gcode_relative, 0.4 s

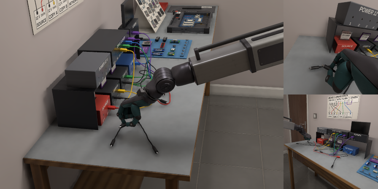R 736 332 49, 11 42 -90, 94 -34 -5, 0, tips 18 37 105, 19 56 103, 7 32 71, -8 28 65, -16 30 56. Base. Camera 180 1363 777, 38 -80 -46, -91 -41 -4

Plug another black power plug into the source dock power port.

G91 G1 X20.5 Y-26.0 Z0.7 A0.5 B-0.3 C-17.0 S0.0
